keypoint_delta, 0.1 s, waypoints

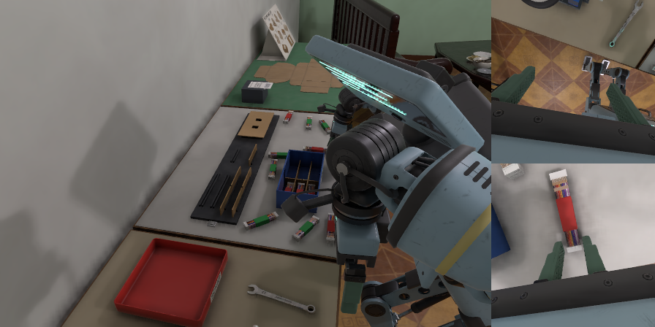R 292 750 1220, -25 96 8, 27 -1 96, 29. L 133 451 376, 0 100 0, 15 0 99, 110. Base. Camera 781, -2 55 83, 100 4 0

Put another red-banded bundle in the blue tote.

R500506501500500498500501498 L500500500 B500500500
